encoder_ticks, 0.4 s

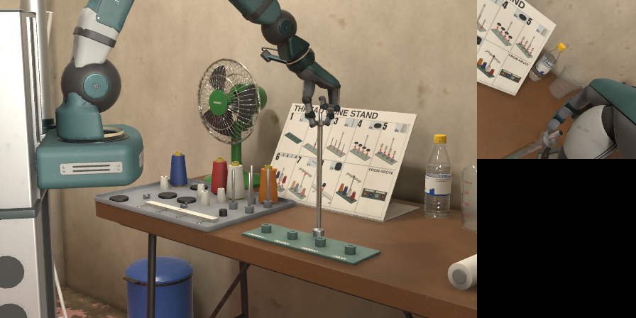R joints -12 14 119 10 0, 561 119 1025, 0 0 -100, 98 20 0, 14, tips 12 25 125, 19 64 126, 7 45 69. Torso joints 643. Base. Camera 113 -1384 1233, 17 97 -19, 99 -17 0
1915,2203,3406,2163,2046,14,12,25,125,19,64,126,7,45,69,643,0,0,2048

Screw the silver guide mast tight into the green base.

1916,2203,3405,2163,2046,0,8,41,123,25,49,123,7,45,69,643,0,0,2048
